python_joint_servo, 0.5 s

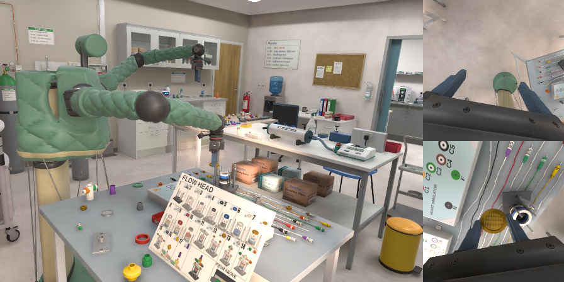R joints 100 57 -111 111 -90 76 74, 725 -314 167, 0 0 -100, 36 93 0, 51. L joints 136 57 -118 96 114 -99 34, 743 432 546, 0 0 -100, 0 -100 0, 110. Torso joints 754. Base. Camera 377 -1776 642, 21 95 -23, 98 -21 5
right.servo_j([1.752, 0.996, -1.942, 1.935, -1.562, 1.327, 1.285])
right.gripper.move(0.051)
left.servo_j([2.366, 1.003, -2.067, 1.676, 1.986, -1.722, 0.601])
left.gripper.move(0.110)
torso.move(0.754)
base.move(0.000, 0.000, 0.000)

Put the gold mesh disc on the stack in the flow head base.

right.servo_j([1.740, 0.831, -1.925, 1.769, -1.511, 1.311, 1.447])
right.gripper.move(0.045)
left.servo_j([2.371, 1.004, -2.065, 1.678, 1.988, -1.725, 0.603])
torso.move(0.753)
